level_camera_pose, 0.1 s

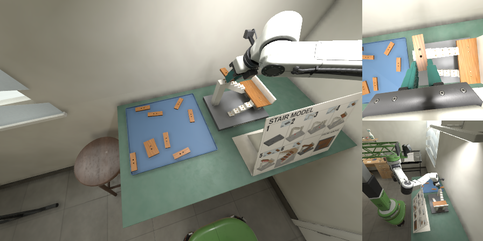R 215 370 422, -13 92 38, 95 0 32, 24. Base. Head -17 60. Camera 613, 0 87 50, 100 0 0
R554592356487592538595500532024 B500500500 E500500

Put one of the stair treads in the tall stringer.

R567590359487591539595500531016
